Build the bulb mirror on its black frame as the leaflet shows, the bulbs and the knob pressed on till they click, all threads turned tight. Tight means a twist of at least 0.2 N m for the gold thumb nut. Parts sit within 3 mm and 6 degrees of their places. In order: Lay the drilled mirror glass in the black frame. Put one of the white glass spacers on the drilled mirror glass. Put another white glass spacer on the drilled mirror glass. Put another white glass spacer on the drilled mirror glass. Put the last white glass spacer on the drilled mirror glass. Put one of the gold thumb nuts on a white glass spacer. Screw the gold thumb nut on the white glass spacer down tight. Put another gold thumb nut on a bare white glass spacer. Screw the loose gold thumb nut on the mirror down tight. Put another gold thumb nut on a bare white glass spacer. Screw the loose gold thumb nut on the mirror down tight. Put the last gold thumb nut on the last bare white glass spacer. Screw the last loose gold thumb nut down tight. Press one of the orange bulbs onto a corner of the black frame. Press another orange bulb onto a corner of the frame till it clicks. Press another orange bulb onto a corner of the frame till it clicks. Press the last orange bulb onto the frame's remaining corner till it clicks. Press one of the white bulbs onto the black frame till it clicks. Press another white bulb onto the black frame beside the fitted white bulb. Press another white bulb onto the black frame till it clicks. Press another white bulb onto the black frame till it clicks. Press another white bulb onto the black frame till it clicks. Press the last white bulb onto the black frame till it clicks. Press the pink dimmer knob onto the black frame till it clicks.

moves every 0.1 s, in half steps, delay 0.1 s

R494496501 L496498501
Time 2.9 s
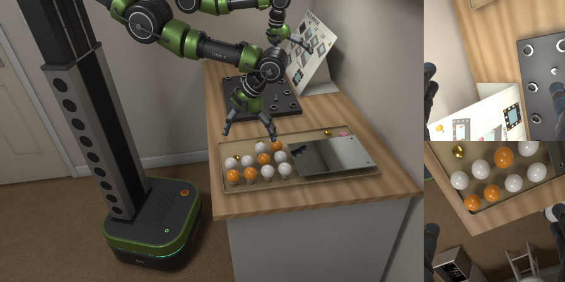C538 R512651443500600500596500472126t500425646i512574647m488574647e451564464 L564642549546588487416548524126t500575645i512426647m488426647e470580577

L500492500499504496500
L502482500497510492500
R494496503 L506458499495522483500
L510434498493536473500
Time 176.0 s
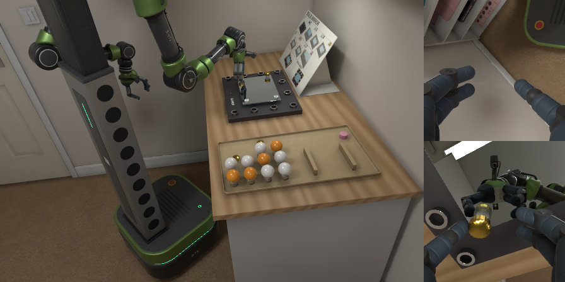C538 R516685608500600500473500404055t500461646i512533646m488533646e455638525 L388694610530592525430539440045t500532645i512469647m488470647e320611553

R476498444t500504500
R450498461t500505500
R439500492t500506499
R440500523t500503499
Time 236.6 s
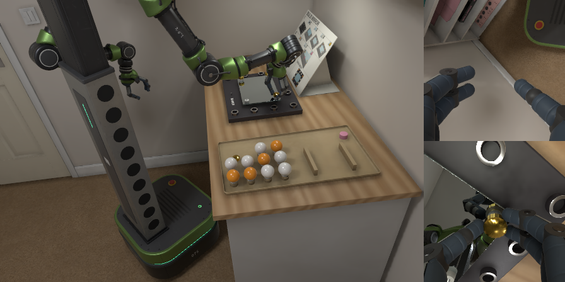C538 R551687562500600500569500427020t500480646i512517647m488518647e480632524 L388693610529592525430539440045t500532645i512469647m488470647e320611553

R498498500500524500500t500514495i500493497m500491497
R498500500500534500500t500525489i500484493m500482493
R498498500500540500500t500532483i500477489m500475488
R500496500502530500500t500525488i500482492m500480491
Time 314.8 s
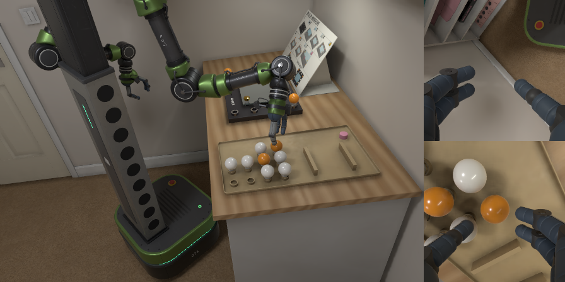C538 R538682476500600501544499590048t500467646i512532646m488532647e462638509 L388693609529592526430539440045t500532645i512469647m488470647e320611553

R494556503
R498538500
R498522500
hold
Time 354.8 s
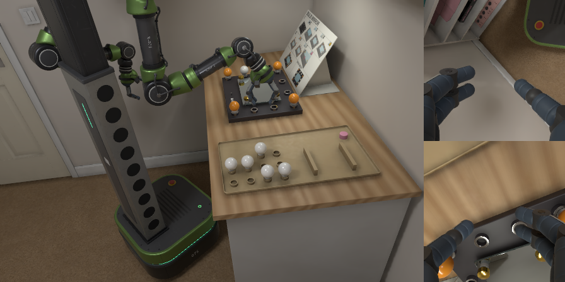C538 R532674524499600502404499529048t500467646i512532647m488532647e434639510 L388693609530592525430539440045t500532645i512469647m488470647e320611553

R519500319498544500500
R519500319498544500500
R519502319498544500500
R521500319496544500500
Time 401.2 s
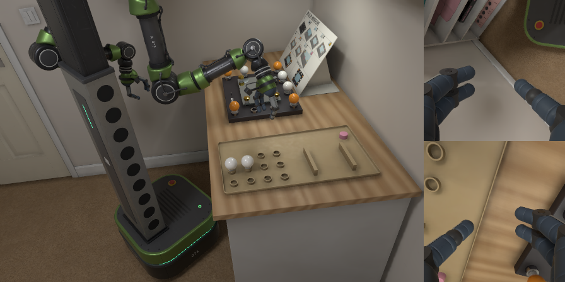C538 R531674503501600501456499590048t500467646i512532647m488532647e440639512 L388693609530592526430539440045t500532645i512469647m488470647e320611553

R418500338498548502500
R421504342498548502500
R423510347498548502500
R436522368498540500500
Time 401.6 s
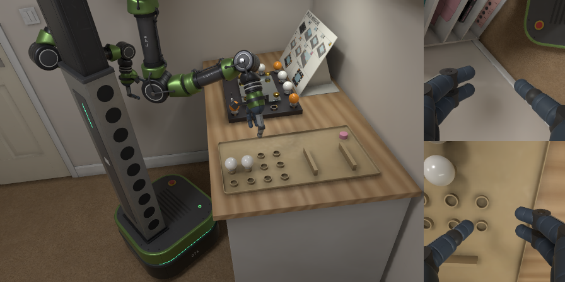C538 R518674475501600502484498599048t500467646i512532647m488532647e435639516 L388693609530592526430539440045t500532645i512469647m488470647e320611553

R451536401496530500500
R469538437496520500500
R484528465
hold
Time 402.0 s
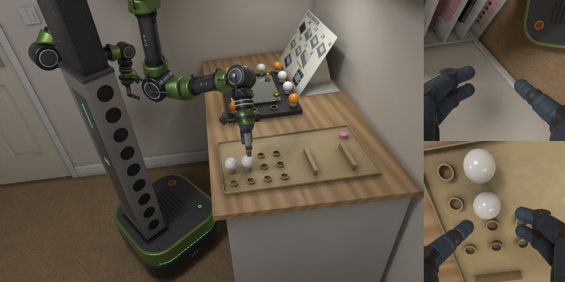C538 R510679460501600501501499600048t500467646i512532647m488532647e435639517 L388693609530592526430539440045t500532645i512469647m488470647e320611553

R497506494
hold
hold
hold
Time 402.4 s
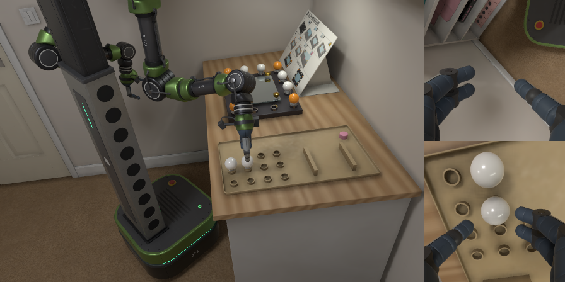C538 R509680458501600500502500600048t500467646i512532647m488532647e435639517 L388693609530592526430539440045t500532645i512469647m488470647e320611553

hold
hold
R500500502
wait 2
R500522502
R500544502500500502500
R500558502
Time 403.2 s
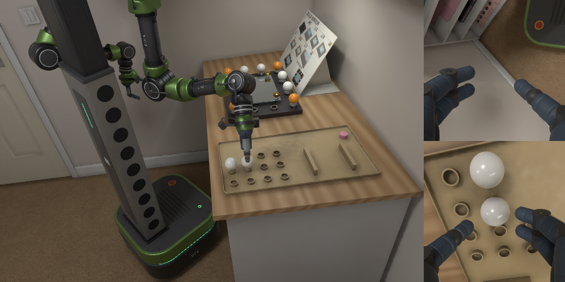C538 R510682459501600500502500600048t500467646i512532647m488532647e435639517 L388693609530592526430539440045t500532645i512469647m488470647e320611553

R500556502
R500538502
hold
R498508500
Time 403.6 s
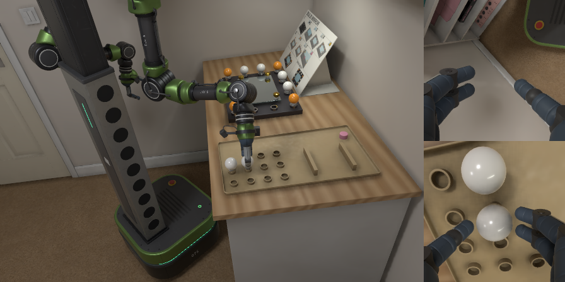C538 R510690459500600500502500600048t500467646i512532647m488532647e435639518 L388693609530592526430539440045t500532645i512469647m488470647e320611553

Rt500505500i500496500m500496500
Ri500495500m500495500
Rt500505500i500495500m500495500
Rt500505500i500495500m500495500
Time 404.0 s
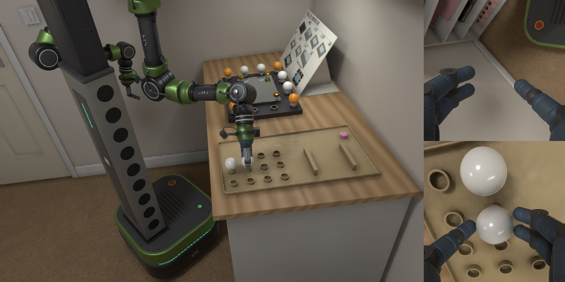C538 R510691459500600500502500600040t500471646i512528647m488528647e435639518 L388693609530592526430539440045t500532645i512469647m488470647e320611553

Rt500501500i500499500m500495500
Rm500499500
Rt500505498i500497499m500498499
Rt500509498i500494499m500496499
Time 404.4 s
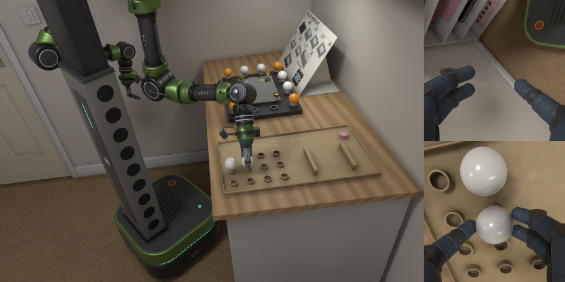C538 R510691459500600500502500600039t500471646i512528647m488527647e435639518 L388693609530592526430539440045t500532645i512469647m488470647e320611553

Rt500508498i500495499
Rt500506499m500495499
Ri500494499
hold
Rm500494499
Rt500507498
hold
R500494502
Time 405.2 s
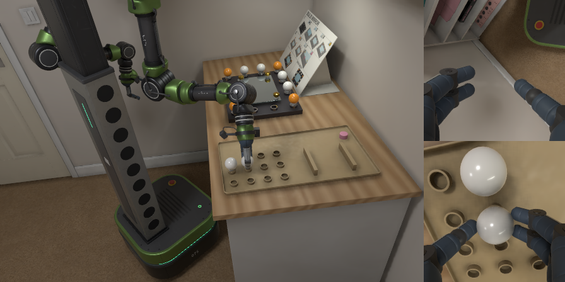C538 R510691459500600500502500600037t500473645i512528647m488527647e435639518 L388693609530592526430539440045t500532645i512469647m488470647e320611553

R500470502t500506499m500495499
R502440504500498500500t500505499
R508412515500494500500i500495499
R514402535500486500500t500505499m500496499
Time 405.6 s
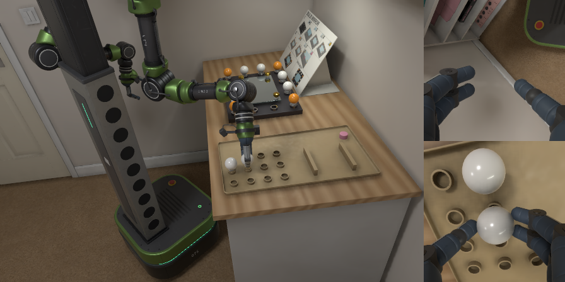C538 R510687459500600500502500600037t500473645i512528647m488527647e435639518 L388693609530592526430539440045t500532645i512469647m488470647e320611553

R528418571500474500500
R540446610502460500500
R547472642502448500500
R549488660502442500500
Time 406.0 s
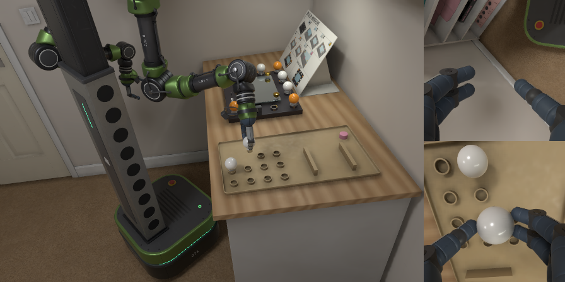C538 R514674470500600500487500599038t500473645i512528647m488527647e433639516 L388693609529592526430539440045t500532645i512469647m488470647e320611553

R544496670502440500500
R541500675502440500500
R533500677502438500500
R525500678502438500500
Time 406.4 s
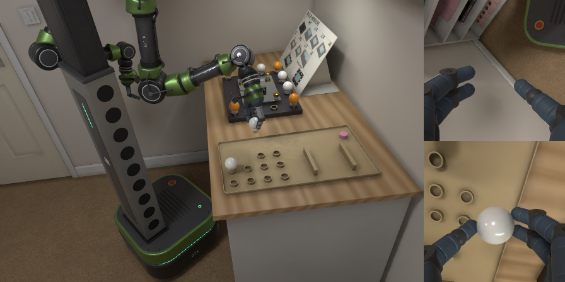C538 R522673496500600499456500590038t500473645i512528647m488527647e431638512 L388693609529592526430539440045t500532645i512469647m488470647e320611553

R517500681502438500500
R509500680504440500500
R502500673504442500500
R497502657504446500500
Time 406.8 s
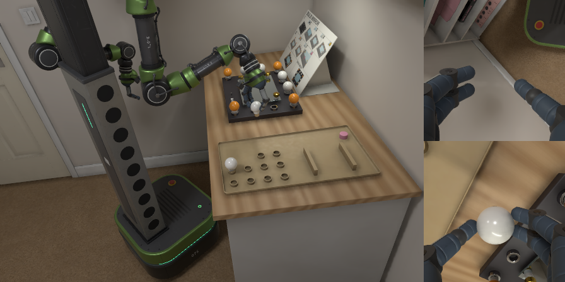C538 R525672524500600499430501571038t500473645i512528647m488527647e435639509 L388693609529592526430539440045t500532645i512469647m488470647e320611553

R495512623502458500500
R495522587502470500500
R497522551
hold
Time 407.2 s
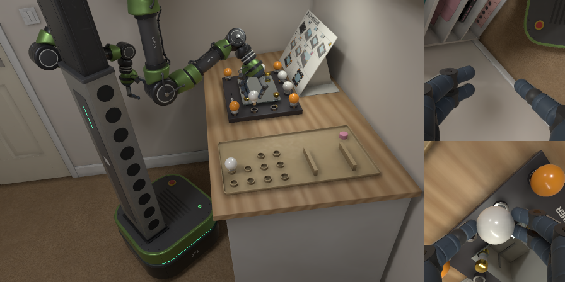C538 R524674542500600499416501555038t500473645i512528647m488527647e438639509 L388693610529592525430539440045t500532645i512469647m488470647e320611553

R499506510502496502500
hold
R500500500
R500500500502500500500
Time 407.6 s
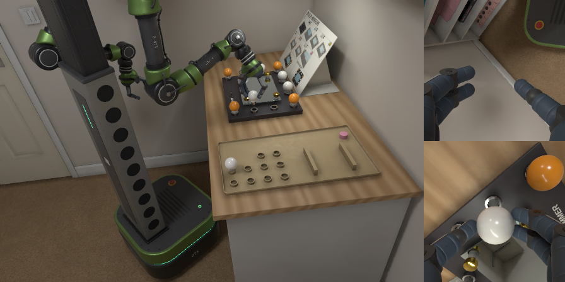C538 R524676545499600500414499551038t500473645i512528647m488527647e438639509 L388693609530592526430539440045t500532645i512469647m488470647e320611553

hold
hold
R500520498
R502538496498500498500
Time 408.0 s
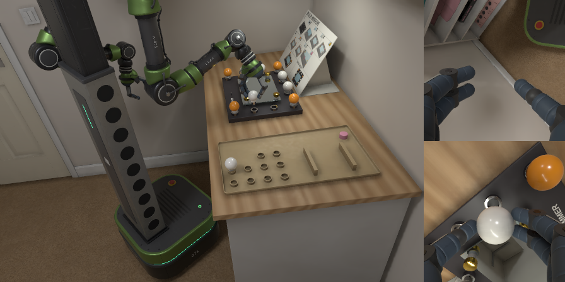C538 R524676545500600501414499552038t500473645i512528647m488527647e438639509 L388693609530592525430539440045t500532645i512469647m488470647e320611553

R502544496
R502538498
R500524500
hold
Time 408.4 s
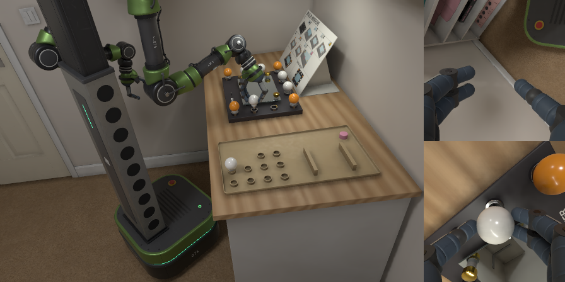C538 R524681545500600500414500552038t500473645i512528647m488527647e437639508 L388693609530592526430539440045t500532645i512469647m488470647e320611553

hold
hold
hold
R500502498t500511497i500490497m500491497
R500506498t500520493i500483495m500484495
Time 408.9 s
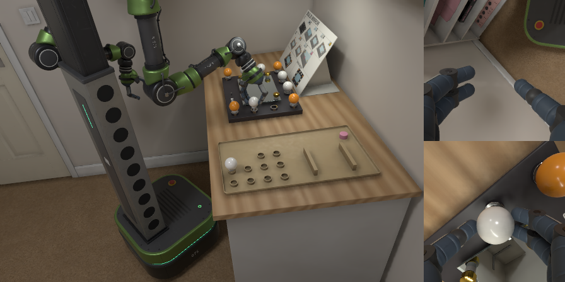C538 R524683545500600500414500551037t500473645i512528647m488527647e437639508 L388693609530592526430539440045t500532645i512469647m488470647e320611553

R500510500t500527489i500477492m500478492
R500514500m500479493
R500516500m500478493
R498516500
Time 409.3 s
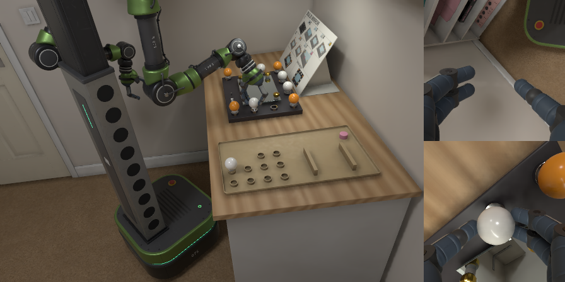C538 R524685545500600500414500552035t500475644i512527646m488526646e437639508 L388693609530592526430539440045t500532645i512469647m488470647e320611553

R500514500
R498518500
R500522498
R500526498
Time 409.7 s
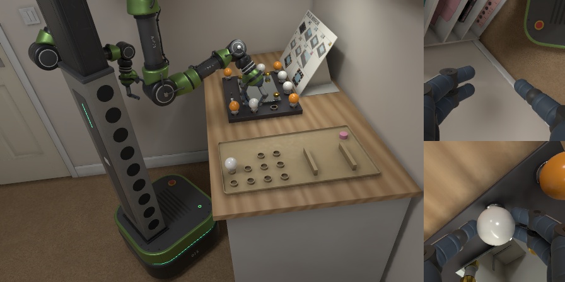C538 R524686545501600500414501552035t500475644i512527646m488526646e437639508 L388693609530592526430539440045t500532645i512469647m488470647e320611553

R500530498
R500532498
R502502500
hold
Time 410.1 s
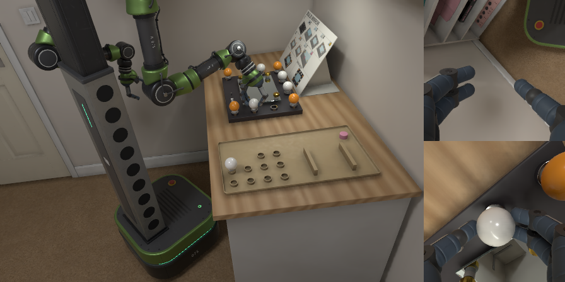C538 R524686545501600500414501551034t500474644i512526645m488525646e437639508 L387693609530592526431539440045t500532645i512469647m488470647e320611553

hold
R500502500
hold
hold
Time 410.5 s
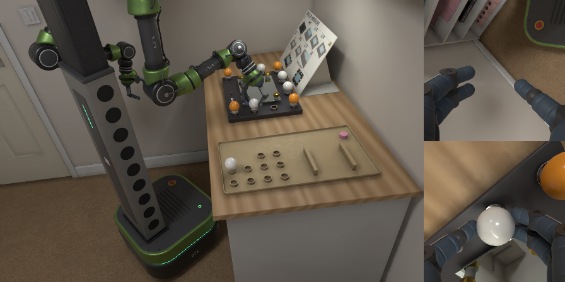C538 R524686545500600500414500552035t500474644i512526645m488525646e437639508 L388693609530592526430539440045t500532645i512469647m488470647e320611553

R500500500500500500500
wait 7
Rt500523492i500482495m500482495
Rt500510497i500492498m500492498
Rt500499500i500501500m500501500
R500500500t500498500i500502500m500502500
Rt500497500i500503500m500503500
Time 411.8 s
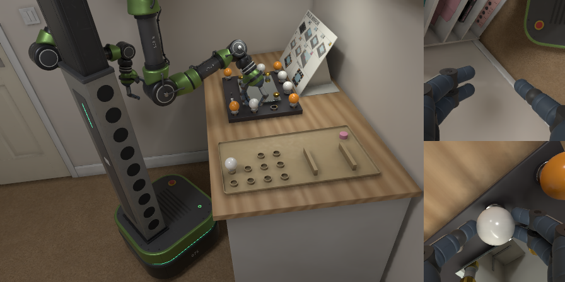C538 R524686545500600500414500552039t500472644i512528646m488527646e437639508 L388693609530592526430539440045t500532645i512469647m488470647e320611553

Rt500497500i500503500m500504500
Rt500494500i500505500m500506500
Rt500495501
Rt500496501i500503501
Rt500498501
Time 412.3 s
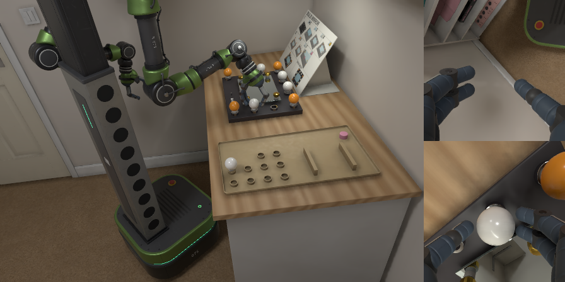C538 R524686545500600500414500552051t500465645i512534646m488534646e437639508 L388693609530592526430539440045t500532645i512469647m488470647e320611553

R500498500
R498478500
R498450498t500502500i500498500m500499500
R499434492500504500500t500504499i500497499m500497500
R500432482500508500500t500501500i500498500m500499501
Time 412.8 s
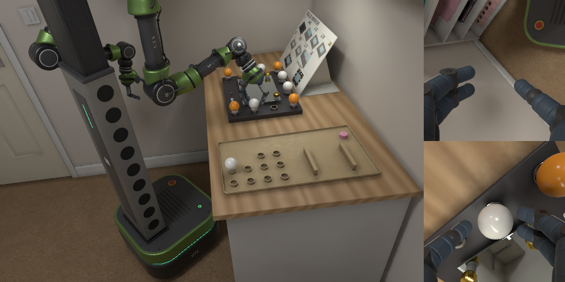C538 R524682544500600500414500552051t500466645i512533647m488533646e437639508 L388693609530592526430539440045t500532645i512469647m488470647e320611553

R505448451500524500500
R509470415500540500500
R509486376500558500500
R508496348500572500500
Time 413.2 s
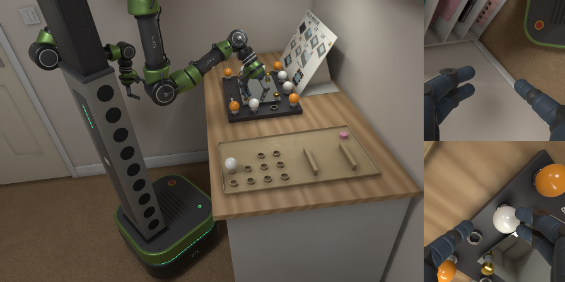C538 R525674536500600501422500563049t500467645i512532647m488533647e437639509 L388693610530592525430539440045t500532645i512469647m488470647e320611553

R498498331498580500500
R487500324498584500500
R473500324498588500500
R457500326498588502500
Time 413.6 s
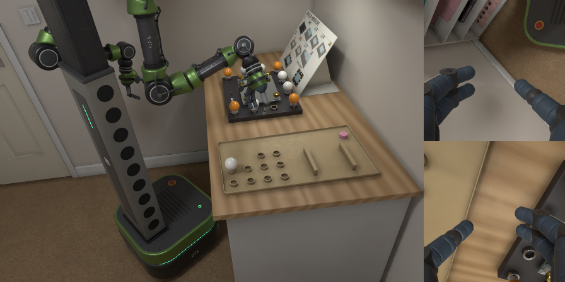C538 R525674510500600501455499589049t500466645i512532647m488533647e435639511 L388693609530592526430539440045t500532645i512469647m488470647e320611553

R442500329498590502500
R428500335498590502500
R413500342496592500500
R400500352496592500500
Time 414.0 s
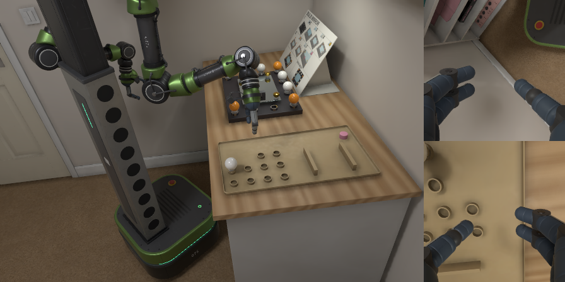C538 R517674484500600502502498600049t500466645i512532647m488533647e434639514 L388693609530592526430539440045t500532645i512469647m488470647e320611553

R393502369496588500500
R395506384498582502500
R414522415498564502500
R442540444498544502500
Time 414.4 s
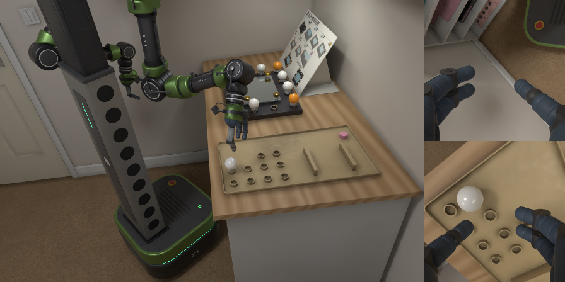C538 R499675461501600501550498587049t500466645i512532647m488533647e435639518 L388693609530592526430539440045t500532645i512469647m488470647e320611553

R467540471
hold
hold
hold
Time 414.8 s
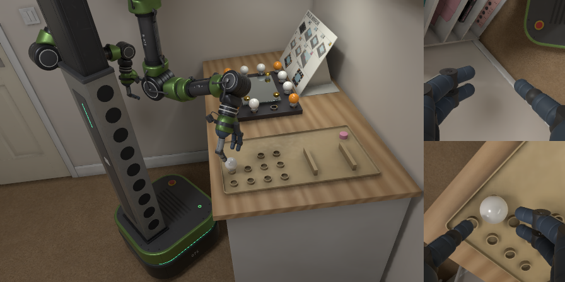C538 R495679458500600501558499581049t500466645i512532647m488533647e435639519 L388693609530592526430539440045t500532645i512469647m488470647e320611553

hold
R500500500
R500502500
R500520500
R498544500
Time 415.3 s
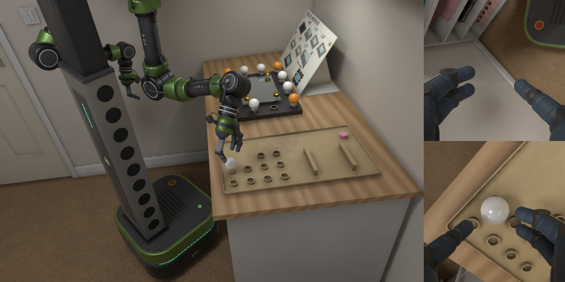C538 R495680458500600500559500581049t500466645i512532647m488533647e435639519 L388693609530592526430539440045t500532645i512469647m488470647e320611553

R498558500
R498560500498502500500
R500544500
R500526500
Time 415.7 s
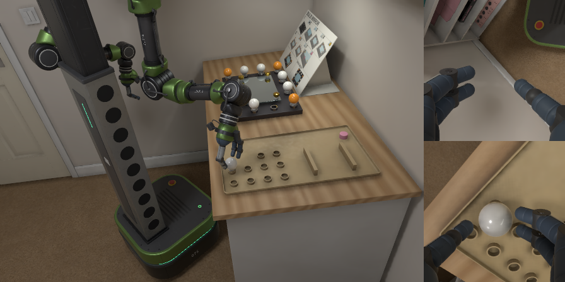C538 R495688458500600500559500581049t500466645i512532647m488533647e434639519 L388693609530592526430539440045t500532645i512469647m488470647e320611553

R500510500500500500500
Rt500502500i500497500m500497500
Rt500505500i500495500m500494500
Ri500495500
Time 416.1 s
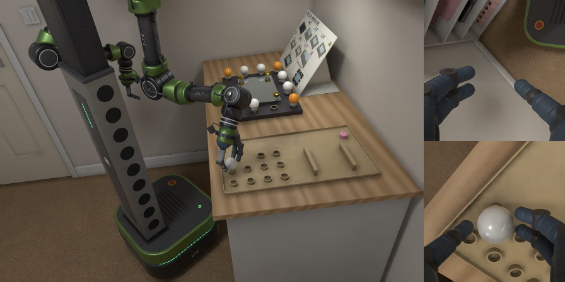C538 R495691458500600500559500581047t500467645i512531647m488532647e434639519 L388693609530592526430539440045t500532645i512469647m488470647e320611553

Rt500505500i500495500m500494500
Rt500505500i500495500m500494500
Rt500501500i500499500m500499500
Rt500503499i500497499m500497499
Rt500507498i500495498m500495498
Rt500509497i500493498m500493497
Rm500493498
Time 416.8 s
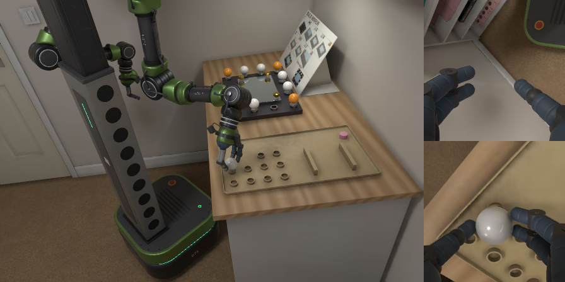C538 R495691458500600500559500581038t500471645i512527647m488526647e434639519 L388693609530592526430539440045t500532645i512469647m488470647e320611553

Rt500509498
Ri500493499
hold
hold
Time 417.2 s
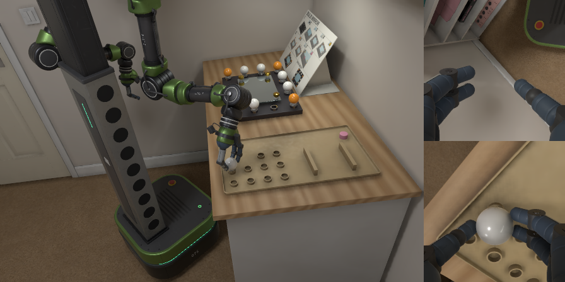C538 R495691458500600500559500581037t500472645i512527647m488526646e434639519 L388693609530592526430539440045t500532645i512469647m488470647e320611553

R500472500
R502444504500498500500t500506499i500494499
R510418517500494500500m500494499
R520410538500486500500t500505499i500495499
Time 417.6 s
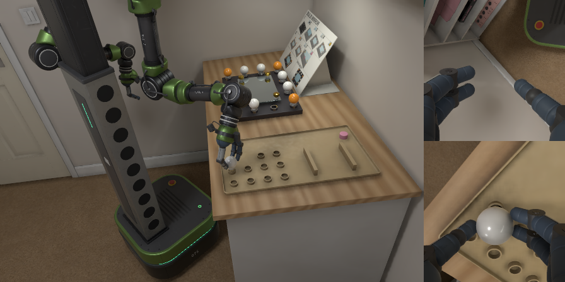C538 R495686458500600500559500581037t500472645i512526647m488526646e434639519 L388693609530592526430539440045t500532645i512469647m488470647e320611553

R540422570500472500500m500495499
R557442601500460500500
R572466625500450500500i500496499
R579482638502444500500m500496499
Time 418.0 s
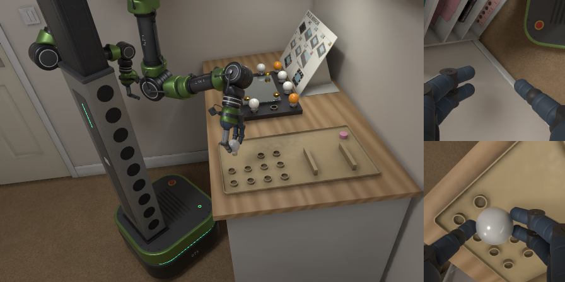C538 R500675466500600499549501587037t500472645i512526647m488526647e433639518 L388693609530592526430539440045t500532645i512469647m488470647e320611553

R584492646502442500500t500505499
R586498650502440500500
R587500652502440500500
R587502652502440500500
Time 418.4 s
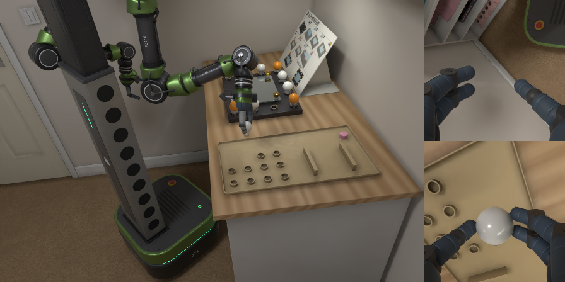C538 R513673488500600499520501598038t500472645i512527647m488526647e434639514 L388693609530592526430539440045t500532645i512469647m488470647e320611553

R587500652504440500500
R587500652504440500500
R587500652504440500500
R585500652502440500500
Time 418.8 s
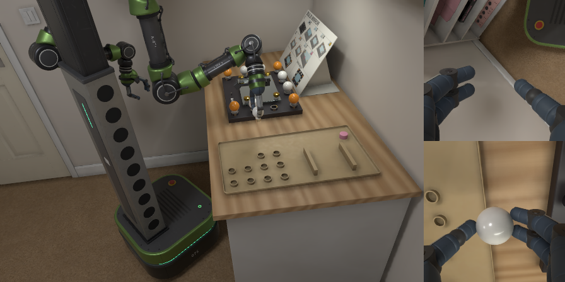C538 R528673514499600499484501599038t500472645i512527647m488526647e446639513 L388693609529592526430539440045t500532645i512469647m488470647e320611553

R582502648502442500500
R579504640502444500500
R564512614502454500500
R547520585502466500500
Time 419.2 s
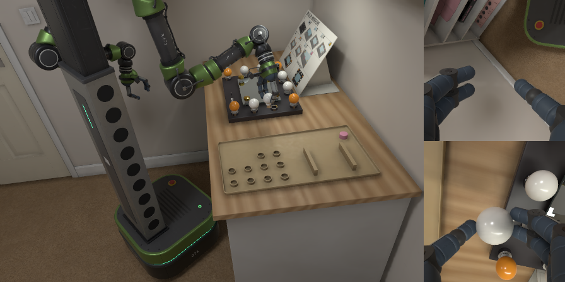C538 R540673534499600499458501591038t500472645i512527647m488526647e456639518 L388693609529592526430539440045t500532645i512469647m488470647e320611553

R528520551
R515512525502490498500
hold
hold
